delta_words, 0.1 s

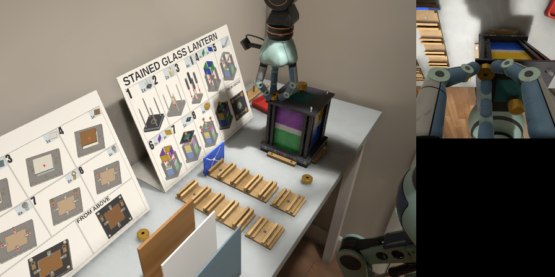R 156 437 801, 0 100 0, 91 0 41, 20, tips 0 -18 146, 17 7 146, -15 10 146. Base. Camera 1396, -2 58 81, 100 3 0

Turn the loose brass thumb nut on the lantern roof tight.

R up 1 cw 4 close 15t500521489i471492482m521478482 B500500500
